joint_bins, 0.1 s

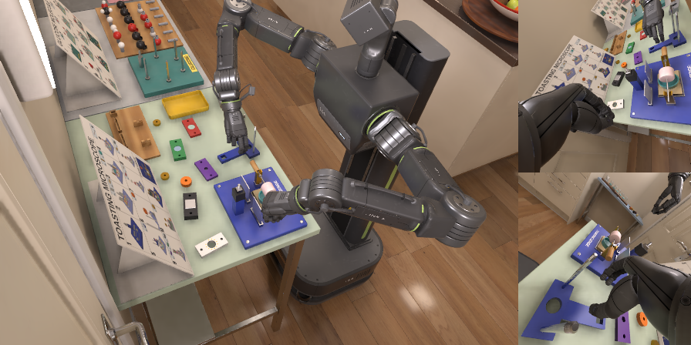R joints 111 53 -115 124 112 -41 -24, 403 -87 73, -1 1 -100, 12 99 1, 43, tips 12 11 105, 20 67 105, 5 67 105, -8 34 56, -18 33 50. L joints 134 73 -117 109 115 -64 -15, 472 279 202, 0 0 -100, -67 74 0, 0, tips 12 -35 104, 20 -42 105, 5 -42 105, -8 -35 51, -18 -34 46. Torso joints 609. Base. Camera 803 759 1046, -32 -56 -76, -90 43 6

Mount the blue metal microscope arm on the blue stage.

123 130 130 126 132 123 112 138 128 128 128 128 128 128 128 128 128 128 128 128 128 128 128 128 128 128 128 128 128 128 0 128 128 128 128 128 128 128 128 128 128 128 128 128 128 128 128 128 128 128
